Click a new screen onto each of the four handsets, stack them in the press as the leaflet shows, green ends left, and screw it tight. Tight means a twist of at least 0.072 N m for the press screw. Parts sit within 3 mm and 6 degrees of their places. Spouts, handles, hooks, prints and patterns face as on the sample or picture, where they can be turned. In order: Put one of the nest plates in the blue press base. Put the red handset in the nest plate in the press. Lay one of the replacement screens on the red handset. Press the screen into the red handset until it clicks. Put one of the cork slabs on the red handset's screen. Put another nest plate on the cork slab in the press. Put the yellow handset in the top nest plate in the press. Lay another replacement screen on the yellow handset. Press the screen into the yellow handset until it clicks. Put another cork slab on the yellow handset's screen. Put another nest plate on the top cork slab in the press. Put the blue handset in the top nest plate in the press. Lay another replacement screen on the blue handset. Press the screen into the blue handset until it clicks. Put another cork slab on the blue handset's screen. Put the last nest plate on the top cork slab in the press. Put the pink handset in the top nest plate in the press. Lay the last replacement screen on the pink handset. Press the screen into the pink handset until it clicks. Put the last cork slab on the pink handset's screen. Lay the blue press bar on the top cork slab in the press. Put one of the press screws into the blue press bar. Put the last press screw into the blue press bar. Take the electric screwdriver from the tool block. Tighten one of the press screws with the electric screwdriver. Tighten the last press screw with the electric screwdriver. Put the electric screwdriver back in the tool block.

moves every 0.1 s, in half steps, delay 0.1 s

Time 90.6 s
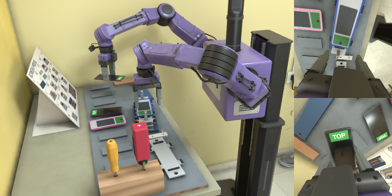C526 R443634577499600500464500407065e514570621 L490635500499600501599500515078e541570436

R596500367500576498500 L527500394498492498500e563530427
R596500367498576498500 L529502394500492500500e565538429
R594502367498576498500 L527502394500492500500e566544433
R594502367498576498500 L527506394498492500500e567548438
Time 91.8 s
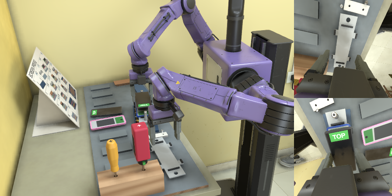C526 R484640522500600500400500490065e533552582 L504644450499600501596500528078e574596407

R502524500500500500500
hold
L502500498
hold
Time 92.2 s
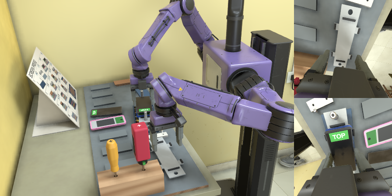C526 R484644522500600500400500491065e532553581 L505646447500600500596500529078e577601406

hold
R500506500
R500514500
R500518500
R500516500
hold
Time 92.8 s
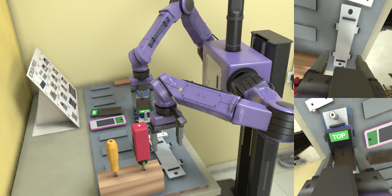C526 R484646522500600500400500491065e532554580 L505646447500600500596500529078e577601406

R500504500
hold
hold
R500502500500500500510
R500502500500500500506
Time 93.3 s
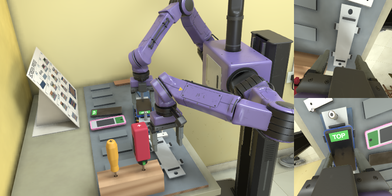C526 R484647522500600500400500491065e531554580 L505646447500600500596500529078e577601406

hold
hold
R500496500
R500490500
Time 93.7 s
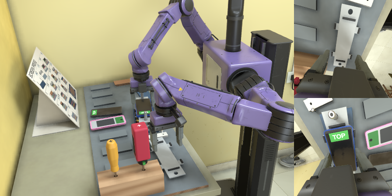C526 R484647522500600500400500491071e531554580 L505646447500600500596500529078e577601406

R500488500
hold
hold
hold
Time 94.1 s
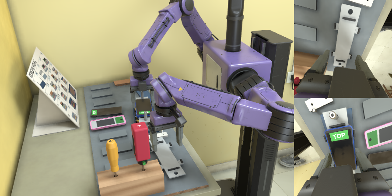C526 R484646522500600500400500491071e531554580 L505646447500600500596500529078e577601406

hold
R500500500500500500465
hold
hold
hold
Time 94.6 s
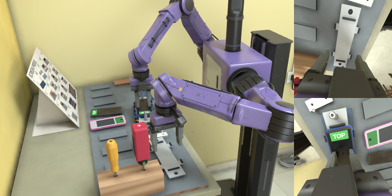C526 R484646522500600500400500491036e531554580 L505646447500600500596500529078e577601406

R500502502
R500506502
R500514502
R500522500
R500528500
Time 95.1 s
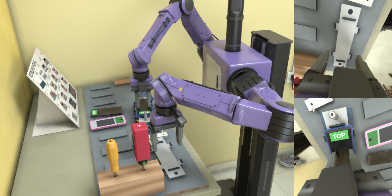C526 R484646522500600500400500491036e531554580 L505646447500600500596500529078e577601406

R500534500
R500536500
hold
R500522500
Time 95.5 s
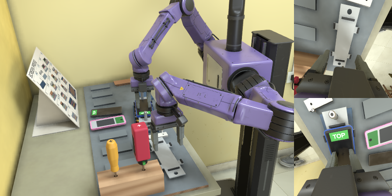C526 R484647522499600500400499491036e531554580 L506646447500600500596500529078e577601406

R500498500
R500486500 L494502499
R500484500
hold
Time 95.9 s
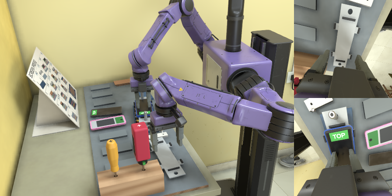C526 R484646522500600500400500491036e531554580 L505646447500600500596500529078e577601406

hold
hold
hold
R495494509500504500530
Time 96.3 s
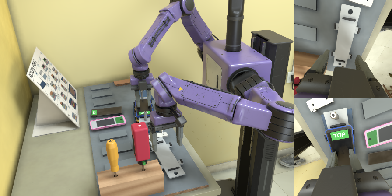C526 R484645522500600500400500491036e532554580 L505646447500600500596500529078e577601406

R494486523500508500500
R487472557500522500500
R478462589500534500500
R469456623500546500500
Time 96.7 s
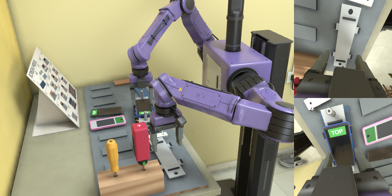C526 R483643525500600500400500495066e533552583 L505646447500600500596500529078e577601406

R464458642500554500500
R464468652500558500500
R463478656500560500500
R461490656502560500500
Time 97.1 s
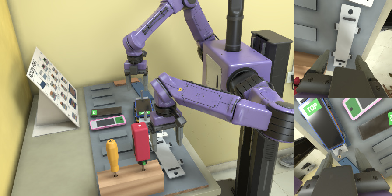C526 R477636547500600499403500524066e538548594 L505646447500600500596500529078e577601406

R461496658502560500500
R461504658502560500500
R461512658502562500500
R461524658502562500500
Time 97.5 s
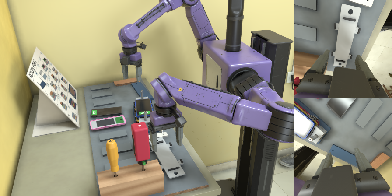C526 R470634573500600499417500556066e541547604 L505646447500600500596500529078e577601406

R459536659502560500500
R459548659502560500500
R459554657502560500500
R463556648502556500500
